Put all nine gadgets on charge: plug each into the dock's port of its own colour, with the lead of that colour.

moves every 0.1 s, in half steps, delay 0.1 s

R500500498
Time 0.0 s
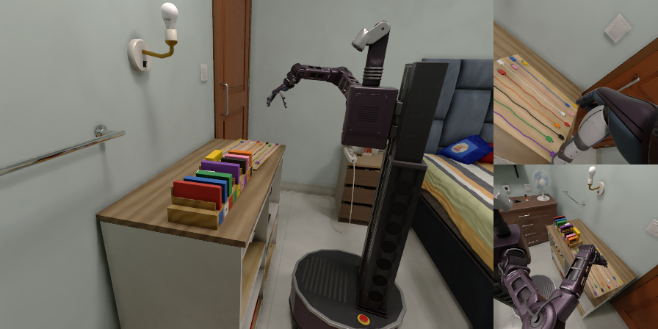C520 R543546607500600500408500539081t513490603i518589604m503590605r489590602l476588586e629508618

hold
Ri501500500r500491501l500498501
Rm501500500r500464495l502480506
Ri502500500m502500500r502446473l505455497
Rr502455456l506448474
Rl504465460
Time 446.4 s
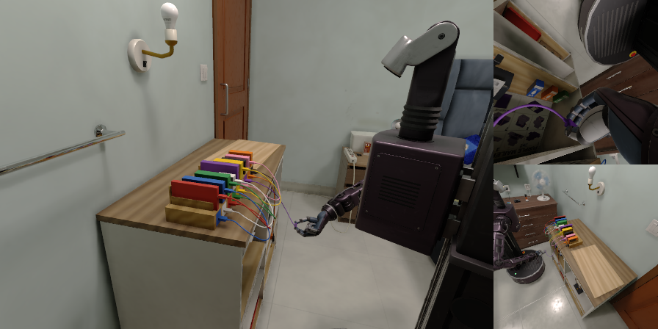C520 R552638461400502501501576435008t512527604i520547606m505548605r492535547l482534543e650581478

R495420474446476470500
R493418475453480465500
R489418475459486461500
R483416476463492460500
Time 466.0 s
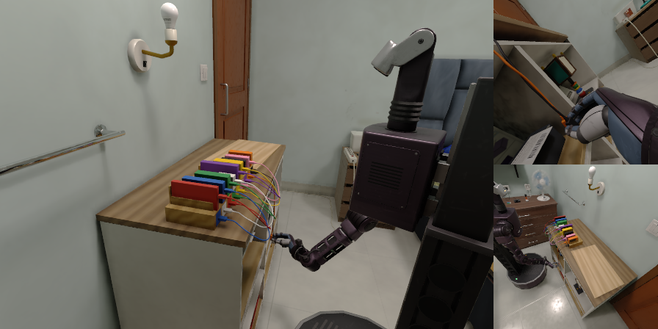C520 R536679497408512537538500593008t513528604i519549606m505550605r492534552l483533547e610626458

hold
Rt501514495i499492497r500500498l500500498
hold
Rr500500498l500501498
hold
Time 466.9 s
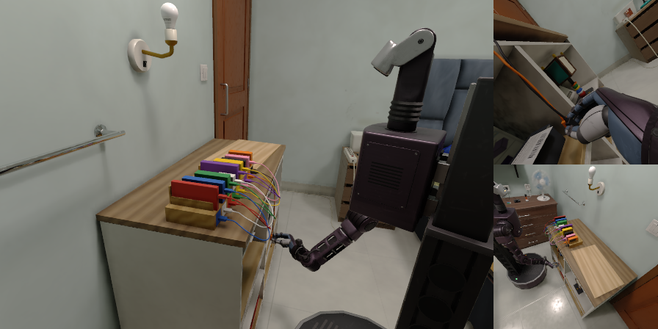C520 R537679497408512537538500593008t512528604i520548606m505549605r492534549l482534544e611626458

R543472487466500532500t502518493m500491496r499501499
R542468485450498540500
R537470485443496543500
R527472487441494543500
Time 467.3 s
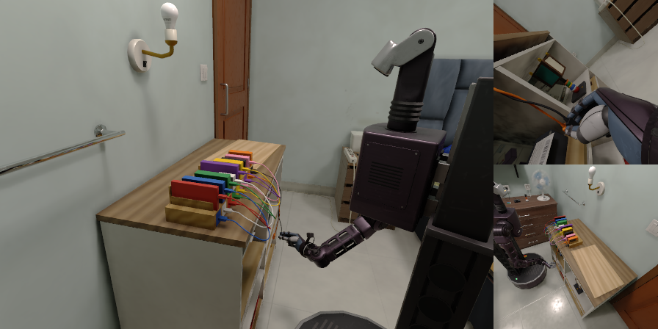C520 R546672494407500536533536587008t512528604i519548606m506549605r491535547l482535543e631624462

R523472487439494542500
R518472486436490538500
R518470484436488536500
R516468484435486532500
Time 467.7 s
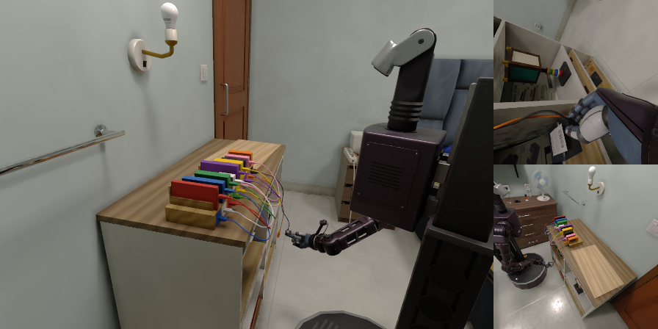C520 R550667491406489534515575564008t512528604i519548606m506549605r491535547l482535543e641619467

R514464482433482530500
R510462481433478526500
R508458481434476522500
R508454479434472518500
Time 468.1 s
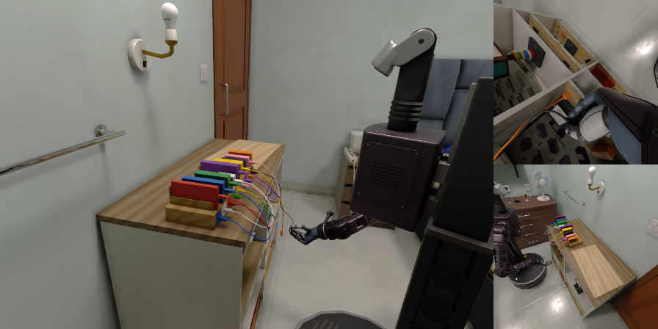C520 R554659487406484529489598519008t512528604i519548606m506549605r491535547l482535543e652609476

R507450477433470516500
R505446475435466510500
R505440473434464506500
R503434471437462500500
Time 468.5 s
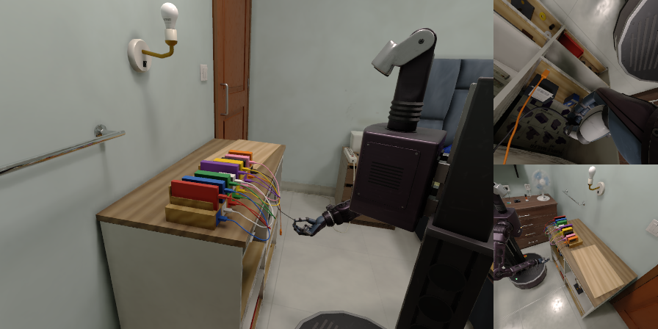C520 R556648481402485516480592467008t512528604i519548606m506549605r491535547l482535543e659598484

R502428469440462491500
R501424474446464484500
R499422476453466478500
R495420476460472471500
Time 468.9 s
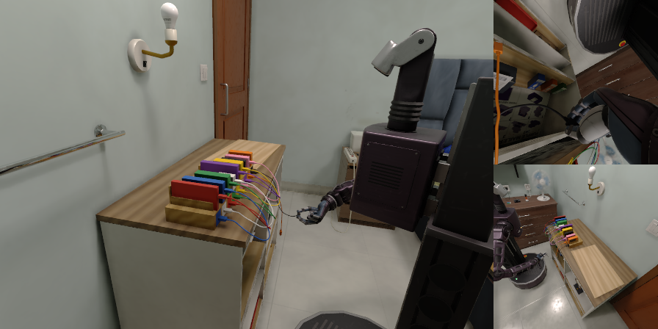C520 R557633474400493494500567426008t512528604i519548606m506549605r491535547l482535543e657585495

R491418479465478464500
R488418481469482459500
R484416484473488457500
R482416484476494455500
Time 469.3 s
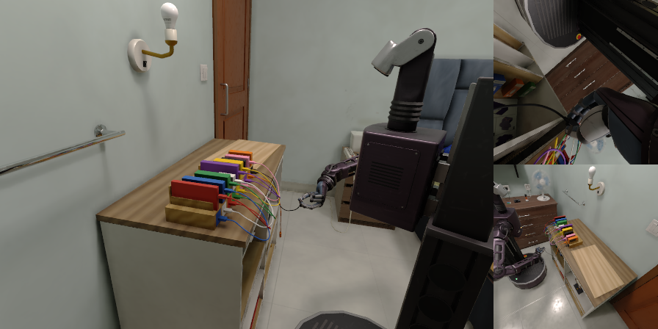C520 R556616469404515476528541413008t512528604i519548606m506549605r491535547l482535543e652574503

R482414484478498454500
R482414484478504452500
R482418484480508452500
R476424489482512454500
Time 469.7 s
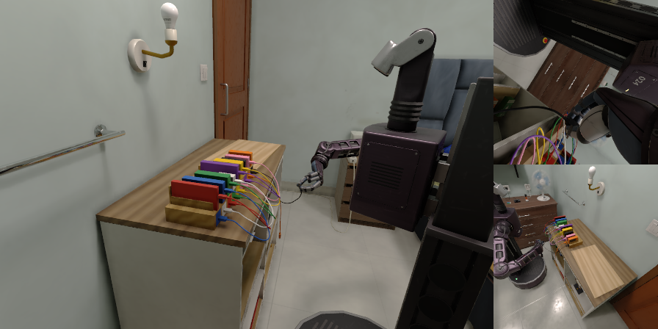C520 R553598466414542470539515409008t512528604i519548606m506549605r491535547l482535543e645570509

R467432494484516454500
R458444501485518456500
R451456510487520457500
R440468519487524459500t503518493m499491495r500501499l500501500
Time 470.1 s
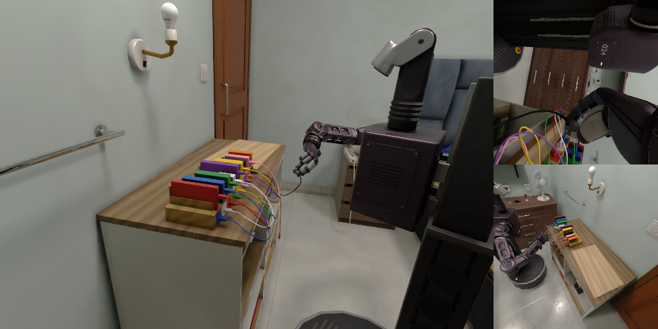C520 R547585465430565472530492405008t512528604i519548606m506549605r491535547l482535543e631566513

R432478524487526461500
R435488526490524465500
R441492525492522471500
R454494520496518480500
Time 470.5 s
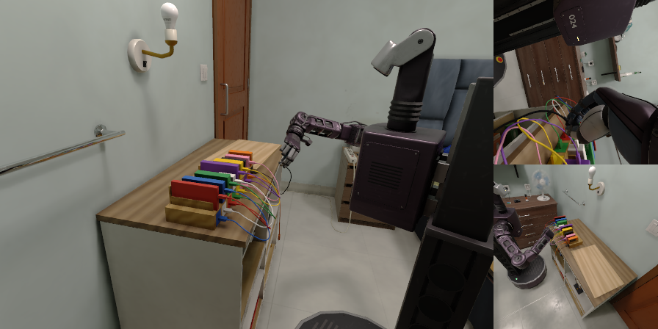C520 R534580470447581476509477403008t512528604i519548606m505549605r491536547l482535543e615563515

R471496512497512488500
R489498505
hold
hold
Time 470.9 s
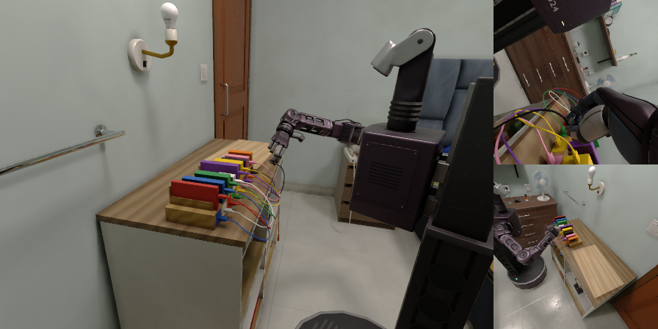C520 R527579474454586478497474404008t512528604i519548606m505549605r491536547l482536543e608561515

R500498496502502500500
hold
hold
hold
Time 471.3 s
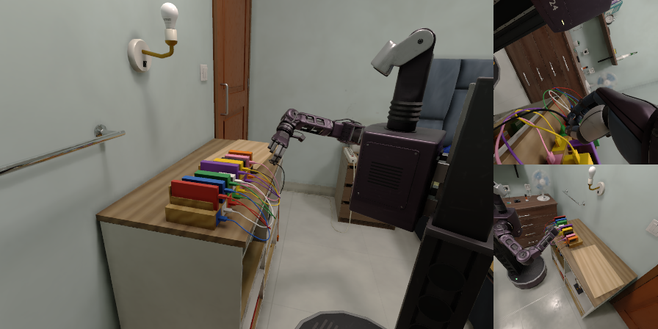C520 R527579474454586479496475403008t512528604i519548606m505549605r491536547l482536543e609561515

hold
R500500498
hold
hold
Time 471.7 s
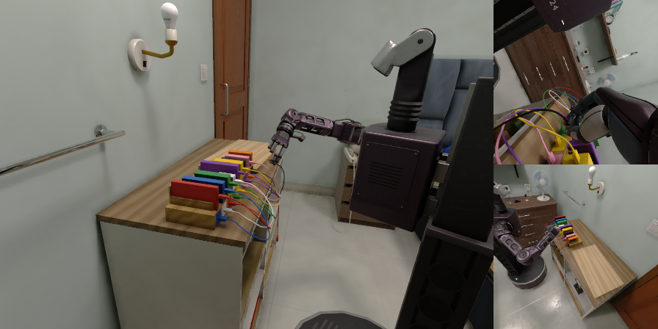C520 R527579474454586479496475403008t512528604i519548606m505549605r491536547l482536543e609561515

hold
hold
hold
R485506506503506490500
R472514516508512479500
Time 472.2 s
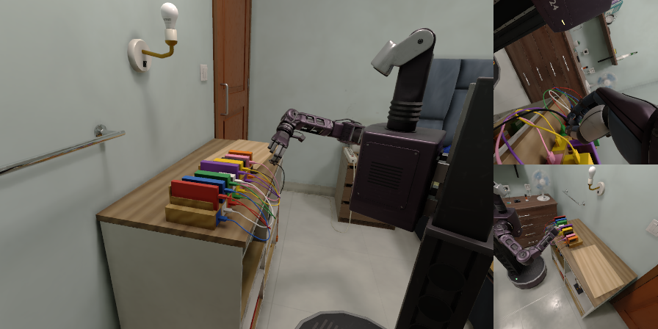C520 R527580474455587479495475403008t512528604i519548606m505549605r491536547l482536543e609561515

R464516518509516475500
R464516518509516473500
R466516518509516473500
R466516518511516474500
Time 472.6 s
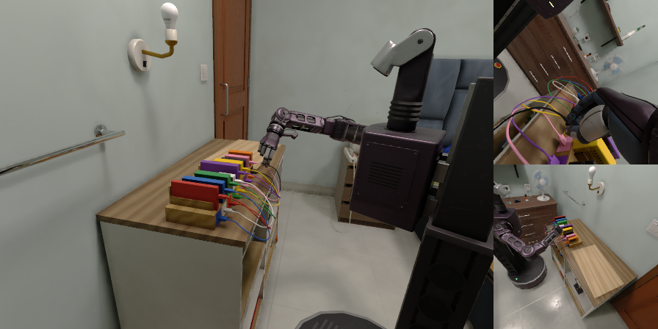C520 R520584479471595489481483403008t513528604i519548606m505549605r491536547l482536543e600558514

R466516516511516476500i499491497m499492497e456466489
R464514516510514479500e454462487
R463510515506510485500
R463508511
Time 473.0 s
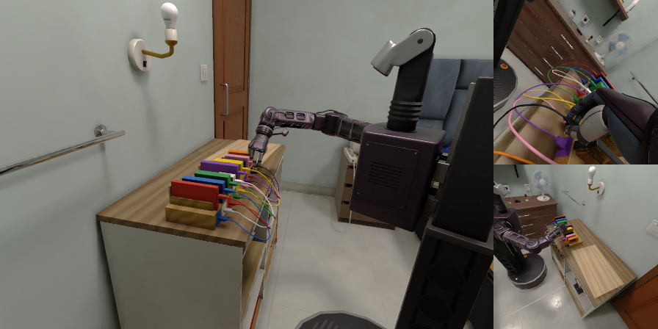C520 R512587483487599498468494405008t513529604i520549606m505549605r491536547l482536543e590551512

R474504505
R486500502
hold
Re498470498
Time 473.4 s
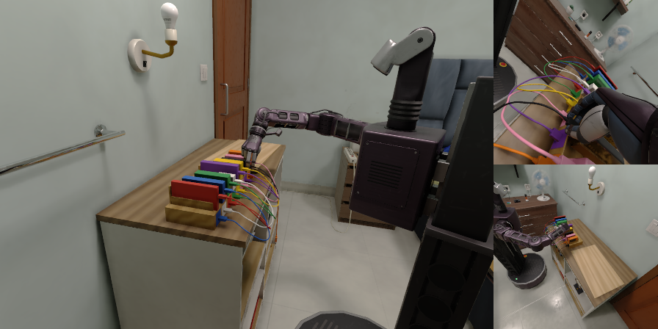C520 R508588485488599499467495406008t513529604i520549606m505549605r491536547l482536543e583551509

R500498498
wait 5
R502498496
Rt501517494i498490496m500491496e500468498
Re500468498
hold
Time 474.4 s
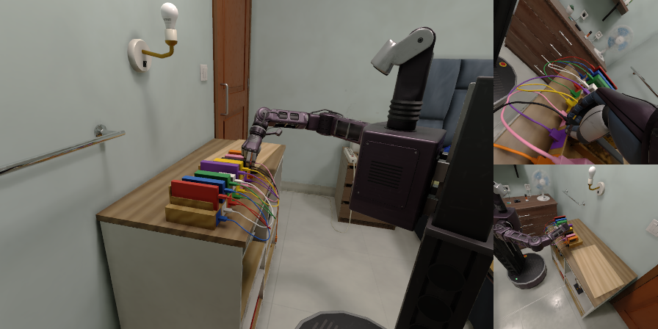C520 R508588485488599498467495406008t512528604i521548606m505549605r491536547l482536543e584548509

hold
R498500498
R494500499
R492498497
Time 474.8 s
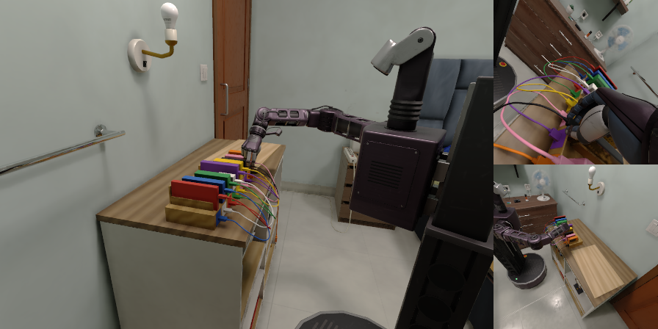C520 R507588485488599499467495406008t512528604i521548605m506549605r491536547l482536543e583547509

R494498497
R496498498t503518494
hold
R496496498
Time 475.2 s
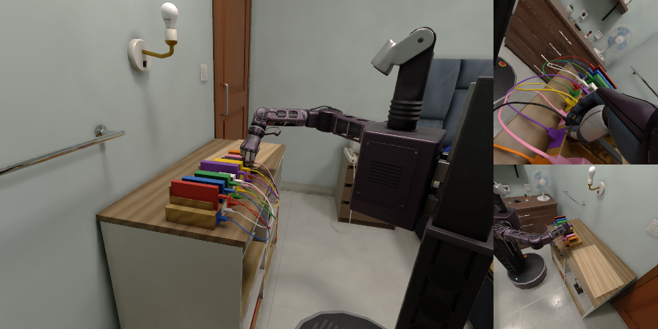C520 R506588485488599499467495406008t512528604i521548605m506549605r491536547l482536543e582547508

R496494497
R498494498
R498498502
R500500504
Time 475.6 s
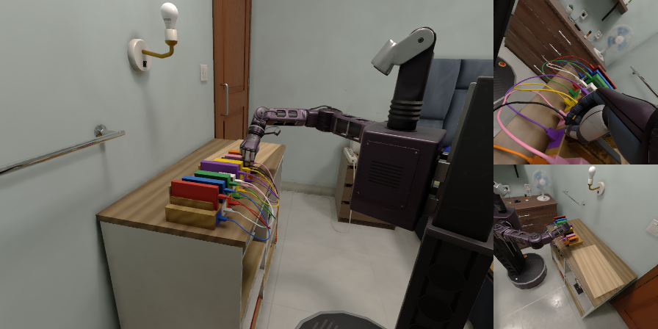C520 R506588485488599499467495406008t514528605i521548606m506549605r491536547l482536543e582547508

R500502502t500519493
R498504500
R498504498
R498502496
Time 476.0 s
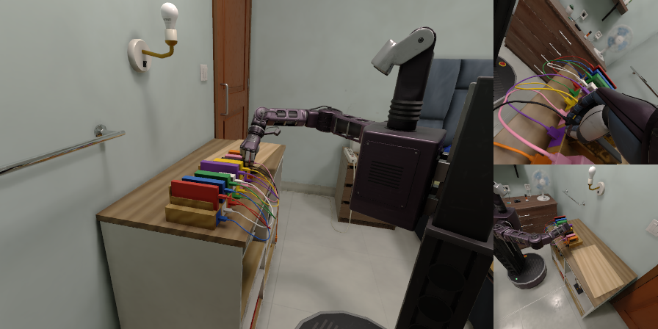C520 R506588485488599498467495406008t513528605i521548606m506549605r491536547l482536543e582547508

R497500494
R497498492
R497496494
R497496494
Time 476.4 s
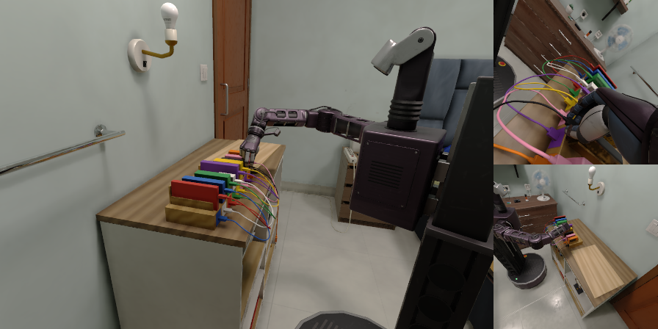C520 R506588485488599499467495406008t513528605i521548606m506549605r491536547l482536543e582547508

hold
hold
hold
R500498498
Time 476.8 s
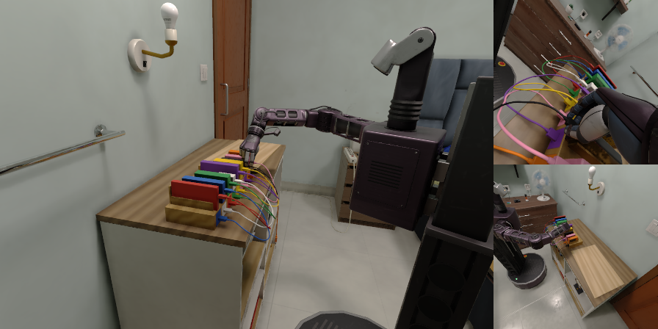C520 R506588485488599499467495406008t514528605i521548606m506548605r491536547l482536543e582547508

R500498502
R499496506
R497498508
R495498507
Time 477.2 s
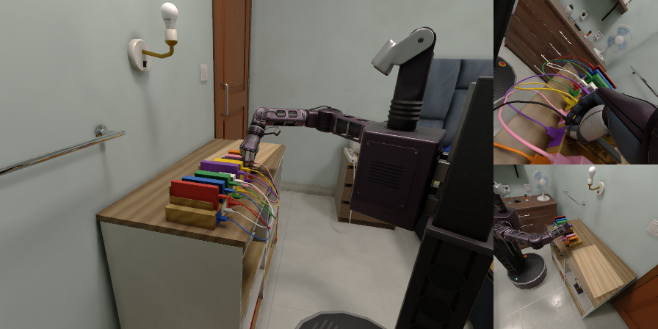C520 R506588486488599498467495406008t513528605i521548606m506549605r491536547l482536543e582547508

R493498505
R491498505
hold
R492500503
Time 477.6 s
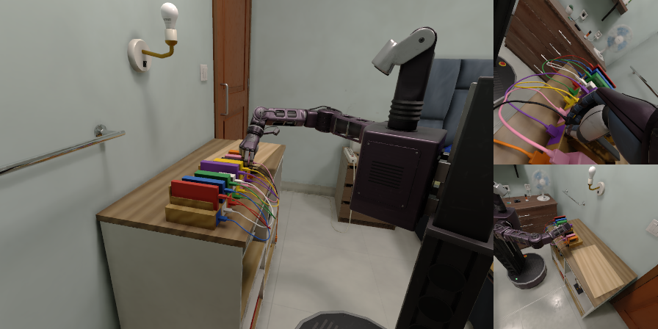C520 R505588486488599498467495406008t513529604i521548606m506550606r491536547l482536543e581547508

hold
hold
hold
R500498502t500509497i499495498m499495497
R502498502t501500500i500499500m500499500
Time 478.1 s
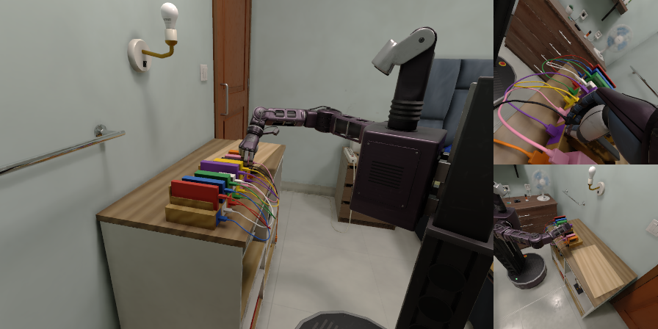C520 R505588486488599498467495406008t513529604i521549606m506550606r491536547l482536543e581547507

R502500500t500498500i500502500m500502500
R502498500t500496500i500504500m500504500
R502490500t500493500i500508499m500506499r500500501l500500501
R502476498t500495500m499505499r500498505l501498504
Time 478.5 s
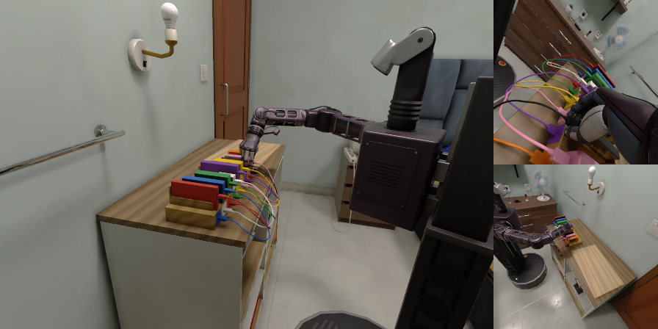C520 R506588487488599499467495406014t513526605i521552606m506554606r491536547l482536543e582547508

R505456495503500510500t500497500i499504500m499502500r500499504l500499503e521466506
R507440495507500521500i499500500m499500500r500498504l501498504
R511428495510500529500m500499500r500500504l500500503
R513430492508500531500i499499500l500500501
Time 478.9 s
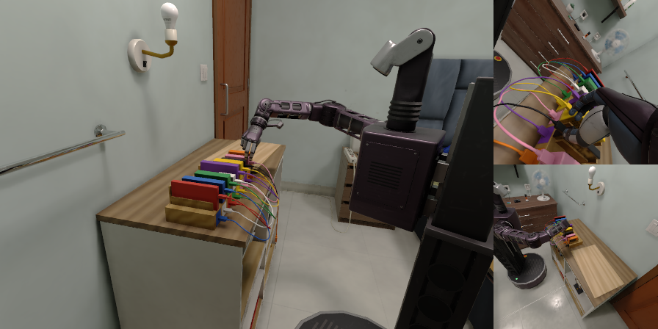C520 R506577487478597502468494406022t513522605i521557605m505557606r492534552l482534547e586541509

R519458492501502522500l500500501
R529484490489502509500r500500502l500500501
R551498486474504503500
R572500479464506502500
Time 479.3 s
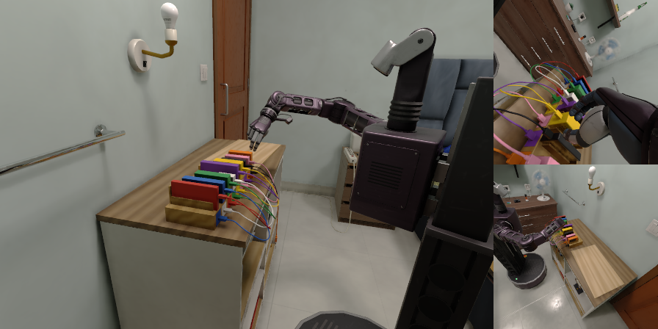C520 R511570485465594499467487406022t513522605i520556605m505557605r492534555l482534549e596539512

R590500475458506501500
R597500472452506502500
R601502472450508500500
R599504472449510498500
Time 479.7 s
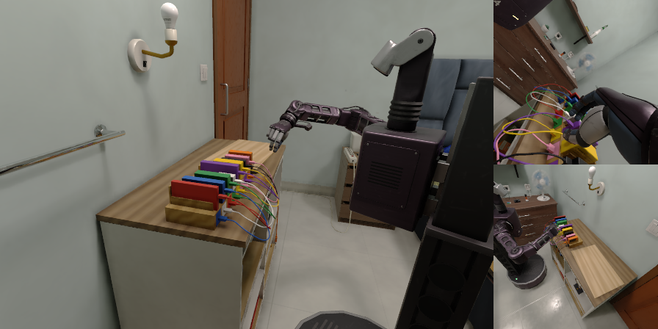C520 R533570478462587468462454420022t513522605i520556605m505557605r492534556l482534549e622550516

R591512473447510496500
R582522476447510494500
R567540484446512490500
R549558490446514488500
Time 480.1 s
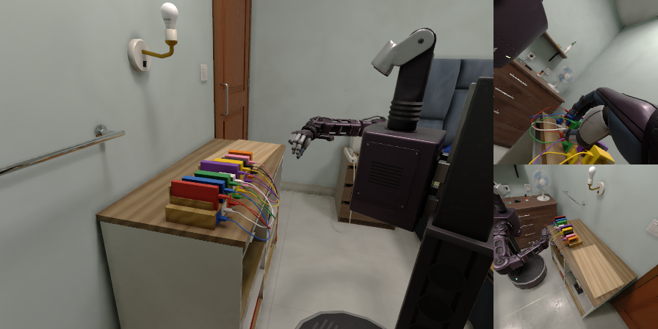C520 R550572473461573444455431442022t513522605i520556605m505557605r492534556l482534549e639556513

R530580496446516488500
R516596502448518486500
R509604505448520484500
R505606505449522482500
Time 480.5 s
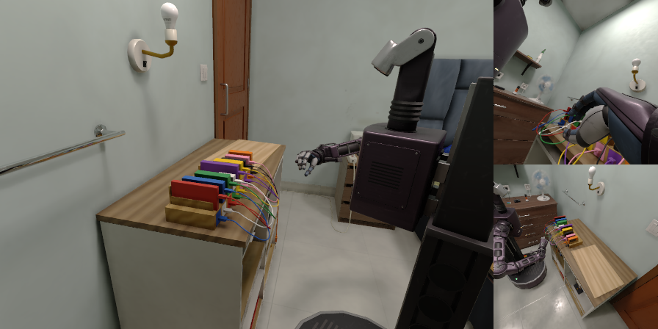C520 R556590473458549424443420480022t513522605i520556605m505557605r492534556l482534549e647564509

R505608505451526480500
R504608503451530480500
R504608502453534478500
R504606503455536475500
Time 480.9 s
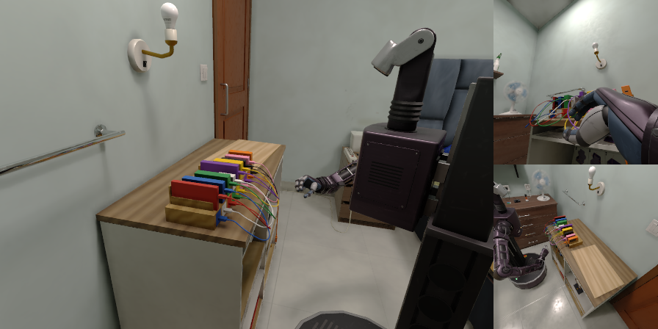C520 R557612474447526419432430522022t513522605i520556605m505557605r492534556l482534549e646577505

R504606503457540475500
R504604503459546477500
R503602506461550477500e501562458
R503602506463554478500e500562452
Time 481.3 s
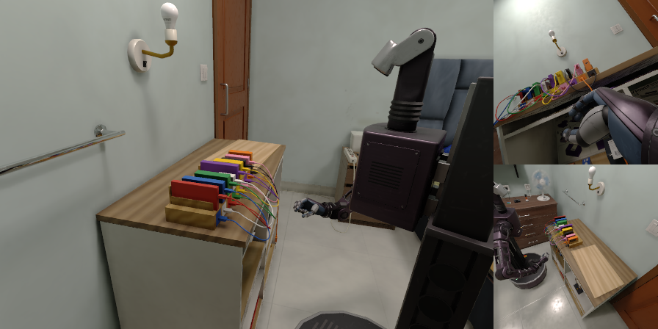C520 R557635475426512433436456563022t513522605i520556605m505557605r492534556l482534549e646591498

R500598504467556480500
R500594504470558482500
R498590504472562485500
R495588505474564489500
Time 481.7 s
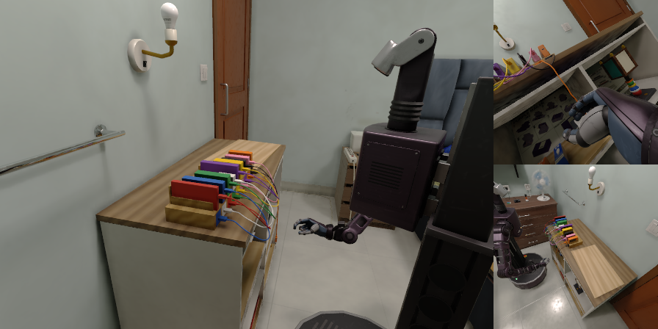C520 R557656478407511466465483592022t513522605i520556605m505557605r492534556l482534549e646605486

R489588505475564493500
R481588506477564497500
R472582505482554498500e422556419
R466572506488538499500
